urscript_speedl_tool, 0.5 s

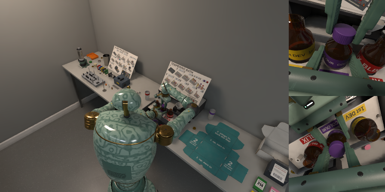R 176 1065 1104, -1 100 1, -52 -1 85, 34. L 173 1124 1102, 65 35 67, 72 0 -70, 54. Base. Camera 2008, 0 65 76, 100 0 0

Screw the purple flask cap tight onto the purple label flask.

speedl(in_tool([-0.001, -0.001, 0.000, 0.00, 0.00, 0.00]), a=5) # right
rq_move(140) # right
speedl(in_tool([0.000, 0.001, 0.000, 0.00, 0.00, 0.01]), a=5) # left
rq_move(97) # left
set_base([0.000, 0.000, 0.000])
